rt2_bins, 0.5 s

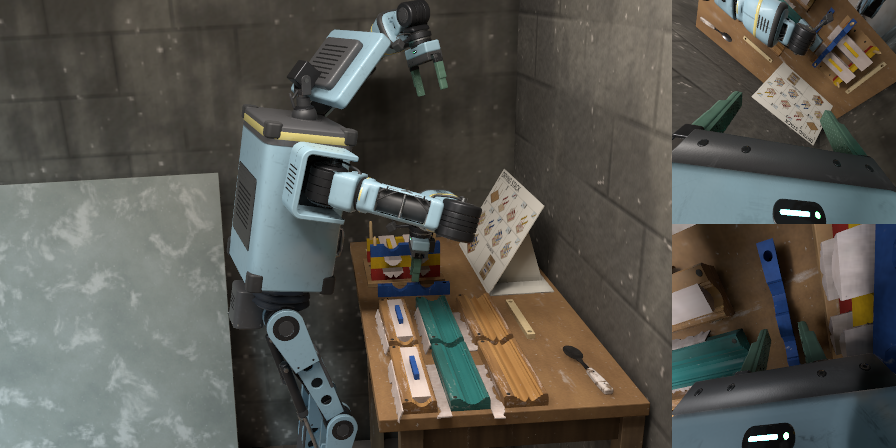R 302 -131 65, -13 4 -99, 32 95 -1, 40. L 383 -82 589, 14 -25 -96, -13 96 -26, 110. Base. Camera -462 -1904 877, 27 91 -32, 95 -30 -5

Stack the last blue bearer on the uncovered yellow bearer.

0 127 130 104 128 128 128 163 128 128 128 128 128 128 0 128 128 128
